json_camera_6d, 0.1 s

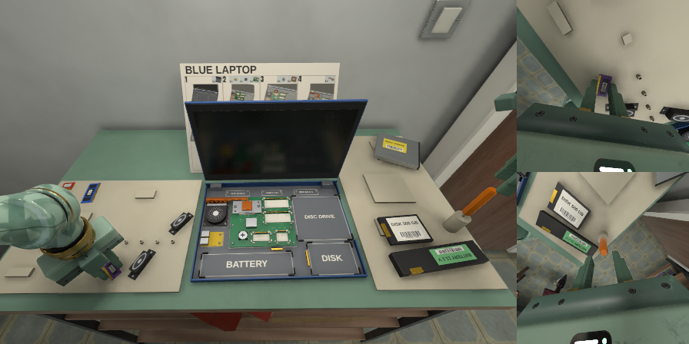R 469 18 429, 1 68 73, 54 -62 57, 34. L -315 204 479, 0 68 73, 63 -57 53, 21. Base. Head -1 47. Camera 508, 0 -68 -73
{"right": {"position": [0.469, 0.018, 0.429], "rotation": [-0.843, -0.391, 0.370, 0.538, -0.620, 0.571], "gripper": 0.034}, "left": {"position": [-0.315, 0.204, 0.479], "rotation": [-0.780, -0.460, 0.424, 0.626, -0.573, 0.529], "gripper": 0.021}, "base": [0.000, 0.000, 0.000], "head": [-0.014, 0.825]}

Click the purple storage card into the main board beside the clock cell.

{"right": {"position": [0.469, 0.018, 0.429], "rotation": [-0.843, -0.391, 0.370, 0.538, -0.619, 0.572], "gripper": 0.034}, "left": {"position": [-0.315, 0.201, 0.477], "rotation": [-0.780, -0.460, 0.424, 0.626, -0.573, 0.529], "gripper": 0.000}, "base": [0.000, 0.000, 0.000], "head": [-0.016, 0.826]}
